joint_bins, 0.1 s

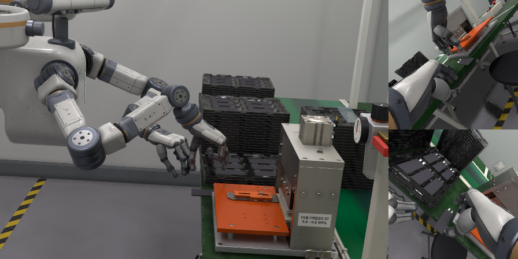R joints 44 55 -28 109 57 -83 21, 486 -243 75, 0 -1 -100, 98 21 0, 46, tips 13 5 123, 15 88 124, 6 44 74, -10 40 66, -22 39 60. L joints 68 10 -98 113 1 -74 84, 409 -151 19, 40 -24 -88, -75 47 -47, 22, tips 15 -29 124, 23 -65 125, 6 -65 125, -10 -40 66, -21 -39 59. Torso joints 412. Camera 416 -1742 620, 2 96 -29, 100 0 6

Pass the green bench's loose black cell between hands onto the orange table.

129 128 128 126 131 129 123 120 128 129 128 128 126 127 128 128 128 128 128 128 128 128 128 127 128 127 127 123 131 129 58 128 128 128 128 128 128 128 128 128 128 128 128 128 128 128 128
